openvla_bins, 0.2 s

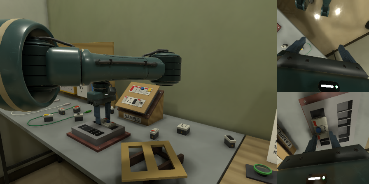R -146 111 757, 0 97 23, -63 18 -75, 41. L -588 -54 619, 0 98 22, -100 0 -1, 110. Base. Camera 1116, 0 -97 -22

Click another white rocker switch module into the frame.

128 137 128 128 128 128 72 128 128 128 128 128 128 255 128 128 128
